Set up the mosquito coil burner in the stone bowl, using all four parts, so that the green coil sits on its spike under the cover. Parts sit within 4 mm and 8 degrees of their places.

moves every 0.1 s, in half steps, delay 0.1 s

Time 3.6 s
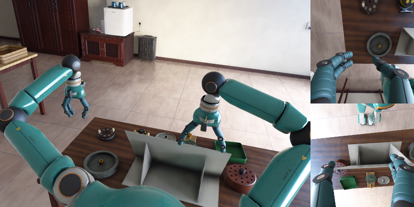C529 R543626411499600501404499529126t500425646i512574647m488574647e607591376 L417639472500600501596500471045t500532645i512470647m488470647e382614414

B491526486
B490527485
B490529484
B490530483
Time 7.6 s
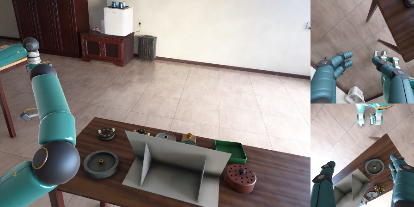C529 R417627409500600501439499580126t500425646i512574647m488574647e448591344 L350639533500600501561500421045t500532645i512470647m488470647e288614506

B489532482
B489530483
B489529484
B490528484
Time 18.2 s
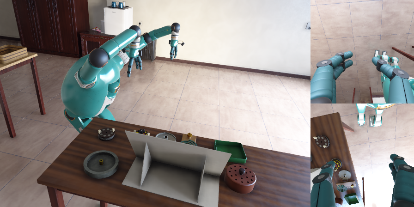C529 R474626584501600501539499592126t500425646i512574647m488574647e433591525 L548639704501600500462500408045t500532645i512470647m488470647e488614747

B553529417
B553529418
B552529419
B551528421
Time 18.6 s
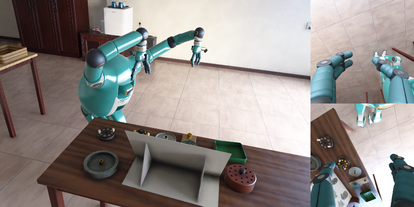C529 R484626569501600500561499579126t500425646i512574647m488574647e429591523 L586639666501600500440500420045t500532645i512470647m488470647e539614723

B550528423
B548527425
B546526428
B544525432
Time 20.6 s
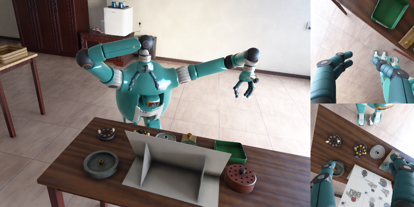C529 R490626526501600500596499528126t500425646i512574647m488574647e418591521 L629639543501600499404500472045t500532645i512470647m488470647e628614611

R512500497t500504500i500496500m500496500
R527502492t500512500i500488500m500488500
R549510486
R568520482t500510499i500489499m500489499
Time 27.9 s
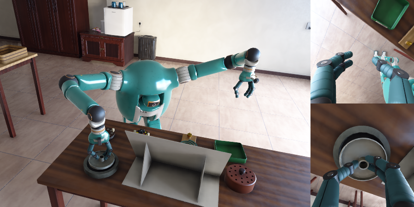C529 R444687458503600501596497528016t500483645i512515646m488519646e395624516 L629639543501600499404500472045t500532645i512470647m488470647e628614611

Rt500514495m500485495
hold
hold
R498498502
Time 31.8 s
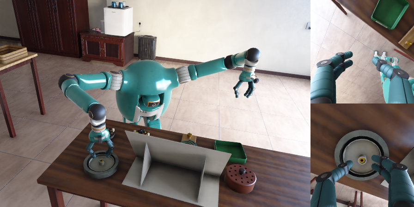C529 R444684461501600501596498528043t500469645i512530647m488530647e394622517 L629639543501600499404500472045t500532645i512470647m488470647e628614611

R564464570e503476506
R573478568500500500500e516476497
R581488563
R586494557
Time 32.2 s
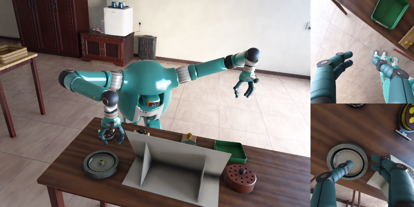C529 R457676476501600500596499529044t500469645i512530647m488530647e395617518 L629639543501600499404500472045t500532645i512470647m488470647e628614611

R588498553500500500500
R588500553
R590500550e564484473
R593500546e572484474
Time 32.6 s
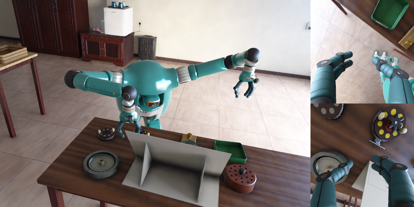C529 R476675488500600500596500529044t500469645i512530647m488530647e405615513 L629639543501600499404500472045t500532645i512470647m488470647e628614611

R593500544e576486476
R593500542e582490479
R595500542e586490483
R595500540500500500500e591492488
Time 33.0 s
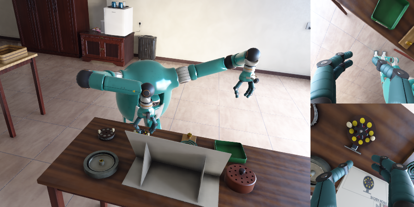C529 R497675498500600500596500529044t500469645i512530647m488530647e423612507 L629639543501600499404500472045t500532645i512470647m488470647e628614611

R595500538e593492494
R595500538e593498498
R597500536e594500504
R596500534e595498512
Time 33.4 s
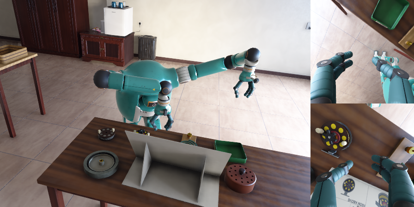C529 R518675507500600500596500529044t500469645i512530647m488530647e444611506 L629639543501600499404500472045t500532645i512470647m488470647e628614611

R598500534e597500518
R598502534498500500500
R596506534
R592512530
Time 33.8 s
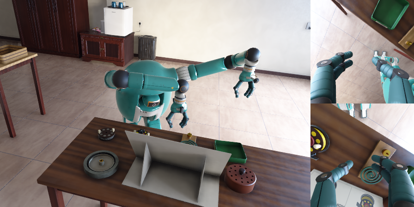C529 R540675515499600500596500529044t500469645i512530647m488530647e466611510 L629639543501600499404500472045t500532645i512470647m488470647e628614611

R572522522e570518528
R549530516e547516520
R523528508
R506524502
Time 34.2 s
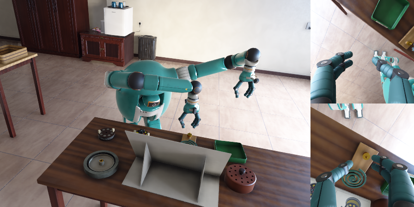C529 R556680521499600500596501528044t500469645i512530647m488530647e482615516 L630639543501600499404500472045t500532645i512470647m488470647e628614611

R500514500
hold
hold
R498500500
hold
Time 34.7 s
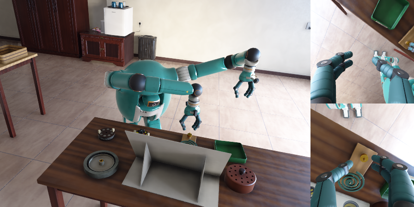C529 R557683521500600500596500528044t500469645i512530647m488530647e483617516 L629639543501600499404500472045t500532645i512470647m488470647e628613611

hold
R504506498
R506512495
R504522496
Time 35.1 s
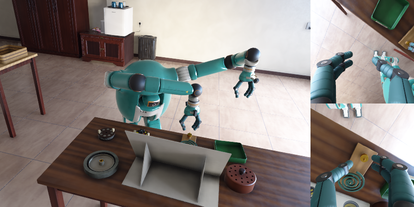C529 R557683521500600500596500528044t500469645i512530647m488530647e483617516 L629639543501600499404500472045t500532645i512470647m488470647e628613611

R500530498
R500534500
R500532500
R500524500
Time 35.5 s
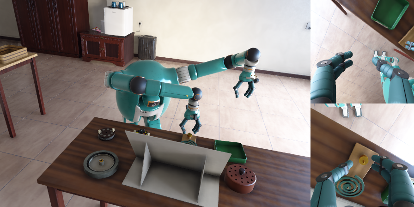C529 R557689520500600500596500528044t500469645i512530647m488530647e484621515 L629639543501600499404500472045t500532645i512470647m488470647e628613611

R500514500t500503500i500496500m500496500
R500508502t500511500i500488500m500488500
R500506502t500511500i500488500m500488500
R500504500t500511501i500488500m500488500
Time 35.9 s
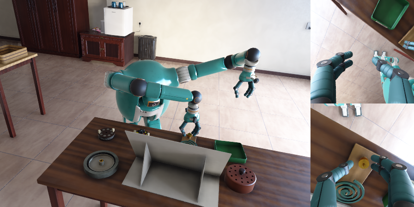C529 R557693520500600500596500528037t500472645i512527647m488527647e484623515 L629639543501600499404500472045t500532645i512470647m488470647e628613611

Rt500502499i500497499m500497499
Rt500505498i500496498m500495498
Rt500509496i500494497m500492497
hold
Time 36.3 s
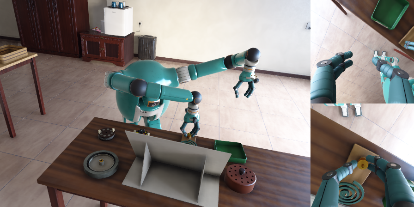C529 R557694520500600500596500528020t500480645i512517646m488519647e484623514 L629639543501600499404500472045t500532645i512470647m488470647e628613611

Rt500509497i500493498m500491497
R500498500
R500488500
R500476500e494482503
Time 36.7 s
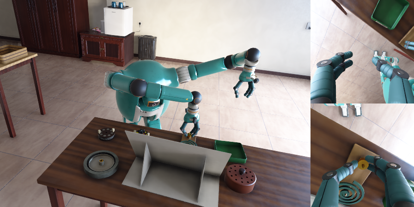C529 R557694520500600500596500528017t500482644i512515645m488518646e484623514 L629639543501600499404500472045t500532645i512470647m488470647e628613611

R500464500e496476506
R496452500e494472505
R483436493e476462500
R463430487500500498500t500509497m500490497
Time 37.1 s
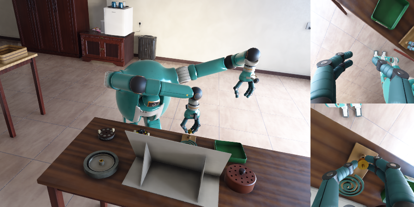C529 R557686520500600500596500529017t500482644i512515645m488518646e483619515 L629639543501600499404500472045t500532645i512470647m488470647e628614611

R435442481t500511496i500493498m500489497
R414460475t500513495i500492497m500488496
R402480470i500491497e404480472
R400494470t500514495m500487495e402484478
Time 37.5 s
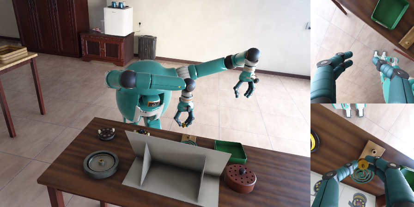C529 R544674516501600500596499529017t500482644i512514645m488518646e469611511 L629639543500600499404500472045t500532645i512470647m488470647e628614611

R400498470t500513495
R400500468t500511496i500493498m500489496
R400500466t500509497i500494498m500490497
R403500464502500500500t500508497e404504500
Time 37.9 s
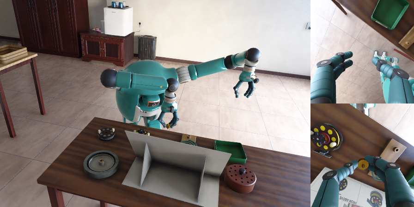C529 R522673509502600500596499529016t500483644i512514645m488518646e446610506 L629639543500600499404500472045t500532645i512470647m488470647e628614611

R403500462m500491497e403502508
R403500462t500509497e407506512
R403498460e410510517
R403500458e416512521
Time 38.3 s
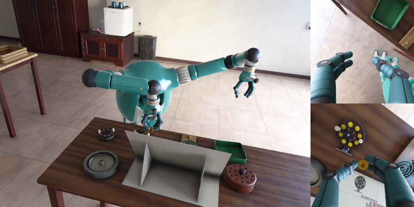C529 R500673500502600500596498529017t500482645i512514645m488518647e425611507 L629639543500600499404500472045t500532645i512470647m488470647e628614611

R405500456e418514525
R407500456500500500500e427512528
R408500452
R408500446
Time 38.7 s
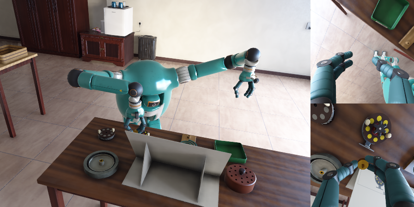C529 R479673491502600500596498529017t500482645i512514645m488518647e406614513 L629639543500600499404500472045t500532645i512470647m488470647e628614611

R412500443500500500500
R415500441
R419500435e475508516
R426504430e487506507
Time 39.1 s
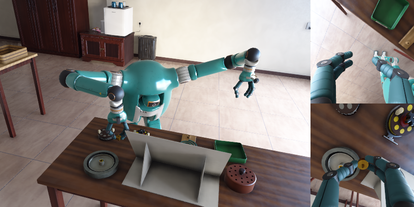C529 R459673478503600501596497529017t500482645i512514645m488518647e395617518 L629639543500600499404500472045t500532645i512470647m488470647e628614611

R436518426500500500500m500490497e498512496
R449536432t500511496i500492497m500489496e507516489
R472546454t500513495i500491497m500488496
R490548479t500514495m500487496
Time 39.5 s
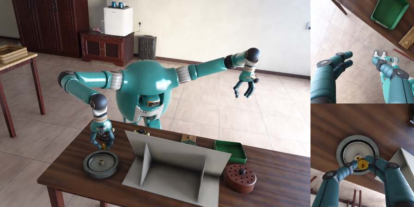C529 R445677462503600501596497529017t500482645i512514645m488518646e394620518 L629639543501600499404500472045t500532645i512470647m488470647e628614611

R497540494t500511496i500493497m500489496
R500528498t500509497i500495498m500491497
R502516500
hold
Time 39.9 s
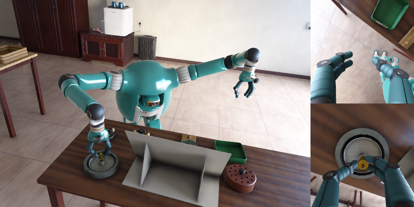C529 R443686459503600501596497529016t500482645i512514645m488518647e395623517 L629639543501600499404500472045t500532645i512470647m488470647e628614611

hold
hold
hold
R500500500500500502500
R498500500500500506500
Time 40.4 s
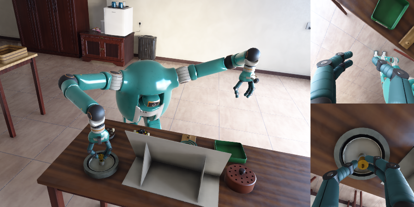C529 R443687459503600501596497529017t500482645i512514645m488518647e394623517 L629639543501600499404500472045t500532645i512470647m488470647e628614611

R500502500
R500506500500500502500
R500510500
R500512502
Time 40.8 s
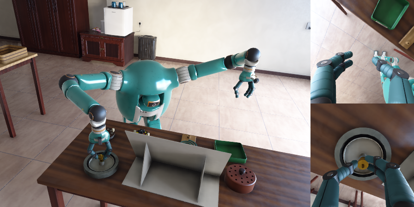C529 R443688459500600500596500529017t500482645i512514645m488518647e395623516 L629639543501600499404500472045t500532645i512470647m488470647e628614611

R500510502
R500510500
R500510500
R500510500
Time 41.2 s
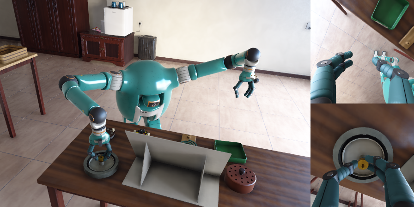C529 R443690459500600500596500529017t500482645i512514645m488518647e395624516 L629639543501600499404500472045t500532645i512470647m488470647e628614611

R500508500
hold
hold
Rt500507498i500496499m500493498
R500500500500498500500t500502499i500499499m500498499
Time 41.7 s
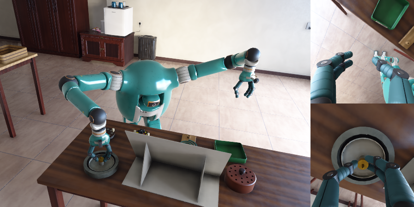C529 R443691459500600500596500529017t500482645i512514645m488518647e395625516 L629639543501600499404500472045t500532645i512470647m488470647e628614611

Rt500499500i500501500m500501500
Rt500498500i500502500m500502500
Rt500497500i500503500m500503500
Rt500496500i500504500m500504500
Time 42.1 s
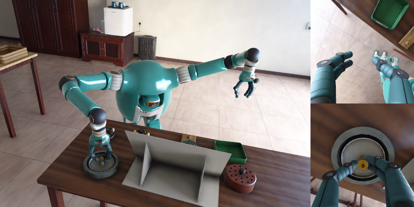C529 R443691459500600500596500530020t500480645i512516646m488519647e395625516 L629639543501600499404500472045t500532645i512470647m488470647e628614611

Rt500489500i500513501m500511500
Rt500491500m500509500
Rt500493500
Ri500505500
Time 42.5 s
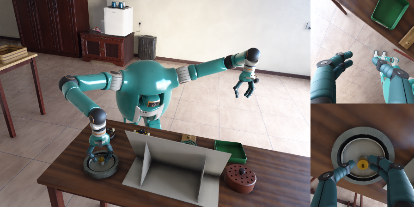C529 R443691459500600500596500529037t500472645i512525646m488527647e395625516 L629639543501600499404500472045t500532645i512470647m488470647e628614611

Ri500502500
Rt500491500i500509500m500508500
R500500500500502500500t500483500i500517500m500517500
R500494500t500476500i500524500m500524500
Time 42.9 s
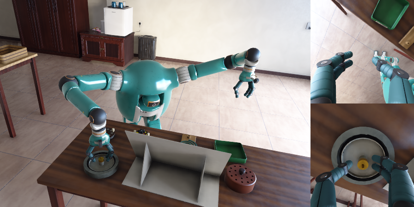C529 R443691459500600500596500529050t500466645i512533647m488533647e395625516 L629639543501600499404500472045t500532645i512470647m488470647e628614611

R500482500500500500500t500476500i500526500m500527500
R500464500500498500500t500478500i500521500m500522499
R500450500i500515500m500514499
R504446520m500507499e493476513
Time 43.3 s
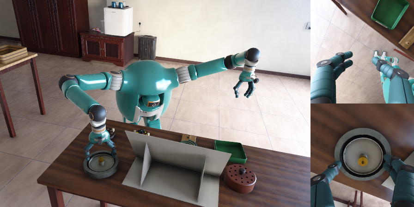C529 R443686460500600500596500529106t500438646i512561647m488561647e395624516 L629639543501600499404500472045t500532645i512470647m488470647e628614611

R512452553t500497500e480474524
R524464578
R533478589
R547488586
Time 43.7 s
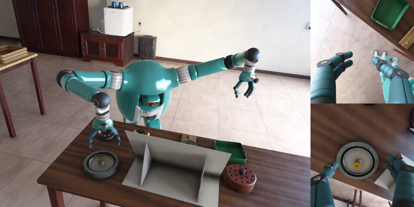C529 R447676472500600500596500530116t500433646i512566647m488566647e391619521 L629639543501600499404500472045t500532645i512470647m488470647e628613611

R562494579
R574498570
R583500561e540482475
R592500550
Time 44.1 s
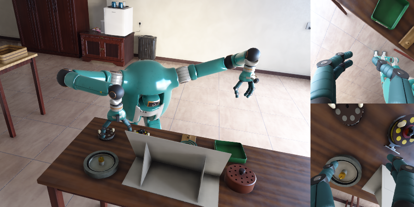C529 R461675489500600500596501529116t500433646i512566647m488566647e392617521 L629639543501600499404500472045t500532645i512470647m488470647e628613611

R595500538
R598500528
R599500520e585486463
R601500514e591488467
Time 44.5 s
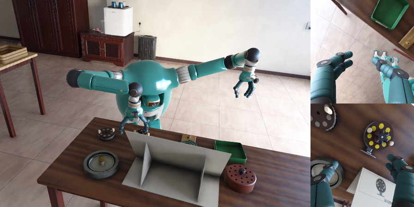C529 R482675498499600500596500529116t500433646i512566647m488566647e407614512 L629639543501600499404500472045t500532645i512470647m488470647e628614611

R601500510e595494472
R604502505e600494478
R602500500
R603500496498500500500
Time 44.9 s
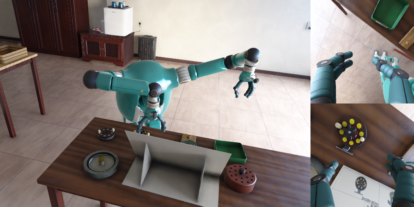C529 R505675500499600501596500529116t500433646i512566647m488566647e428612506 L629639543501600499404500472045t500532645i512470647m488470647e628614611

R603500492
R603502490
R601504488e599510510
R599506486e603510519
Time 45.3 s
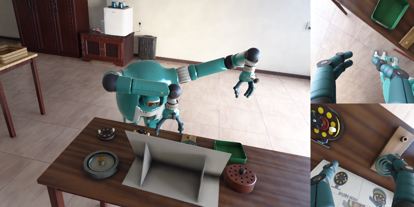C529 R528676498499600500596501529116t500433646i512566647m488566647e452614505 L629639543501600499404500472045t500532645i512470647m488470647e628614611

R600510484
R586522485
R565534487498500498500
R539536491
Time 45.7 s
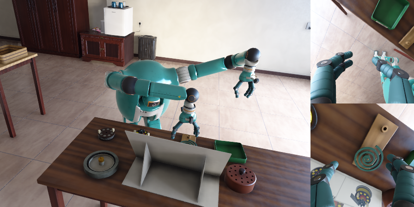C529 R548679495499600501596501529116t500433646i512566647m488566647e474619510 L630639543501600499404500472045t500532645i512470647m488470647e628614611

R514532495
R502520498
hold
R498502500
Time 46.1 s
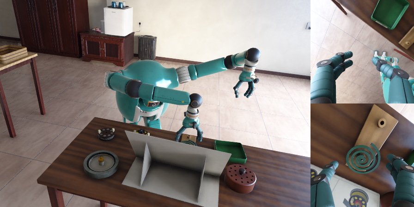C529 R552685495500600500596500529116t500433646i512566647m488566647e479624511 L629639543501600499404500472045t500532645i512470647m488470647e628614611

hold
hold
R500502500
R504506496
R506512495
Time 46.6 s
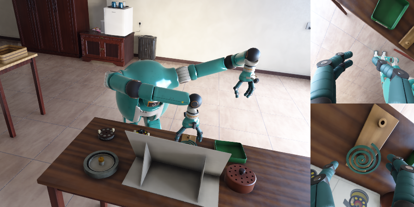C529 R552685494500600500596500529116t500433646i512566647m488566647e479624511 L629639543501600499404500472045t500532645i512470647m488470647e628614611

R504522496
R502528498
R500524498
R500516500t500505500i500497500m500496500
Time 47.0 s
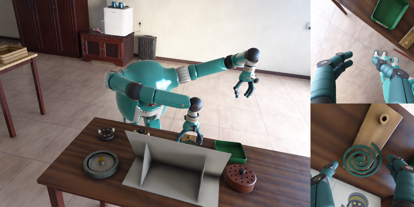C529 R552690494500600500596500529116t500433646i512566647m488566647e480627511 L629639543501600499404500472045t500532645i512470647m488470647e628614611

R500510500t500513500i500489500m500488500e502500500
Rm500488500e502494502
R500500500i500490499m500488500
Rt500501500i500501500m500499500
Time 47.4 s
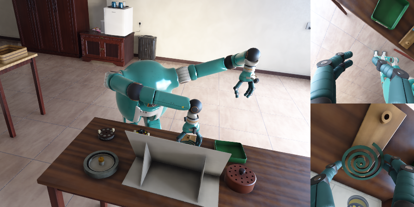C529 R552692494500600500596500529097t500443646i512557647m488556646e480627511 L629639543501600499404500472045t500532645i512470647m488470647e628614611

Rt500497501i500500501m500498501
Rt500500501i500500501m500498501
Rt500502501i500494500m500494500
Rt500504500m500494500
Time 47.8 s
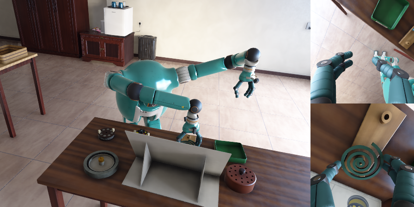C529 R552692494500600500596500529098t500440646i512557647m488555647e480627511 L629639543501600499404500472045t500532645i512470647m488470647e628614611

Rt500504500m500494500
Rt500506500i500497500m500494500
hold
R500488500
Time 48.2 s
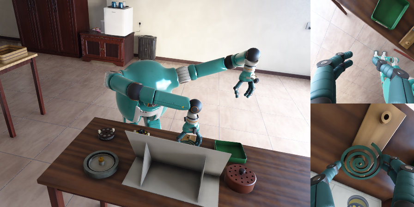C529 R552692494500600500596500529096t500441646i512554647m488553647e480627511 L629639543501600499404500472045t500532645i512470647m488470647e628614611

R498474500i500496500
R492458501
R480446504
R447446508
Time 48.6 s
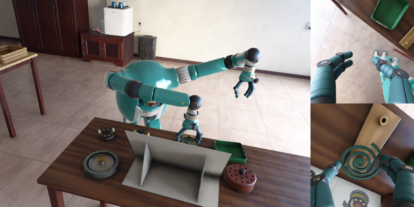C529 R551685494500600500596500529095t500441646i512554647m488553646e479624511 L629639543501600499404500472045t500532645i512470647m488470647e628614611

R417454513e410454476
R399468514e394458477
R393482513502500500500e387474481
R393490511e389484487
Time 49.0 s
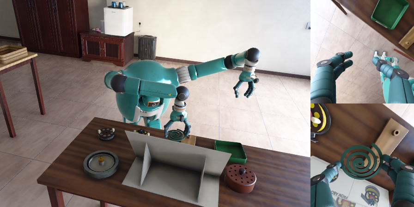C529 R532676496500600499596500529095t500441646i512554647m488553646e461615507 L629639543500600499404500472045t500532645i512470647m488470647e628614611

R391494509e392488495
R389496507e392494501
R389500505e393496509
R392500499e396496517
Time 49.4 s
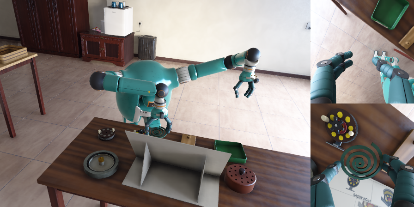C529 R508675498501600500596500529095t500441646i512554647m488553646e436613505 L629639543500600499404500472045t500532645i512470647m488470647e628614611

R390500493
R391500487
R393500483
R396500475
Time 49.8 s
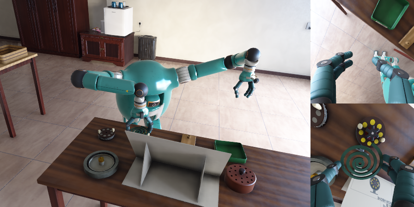C529 R484675496500600500596500529095t500441646i512554647m488553646e413613510 L629639543500600499404500472045t500532645i512470647m488470647e628614611

R397500465e422510542
R401500454e434506541
R408500444
R417502431
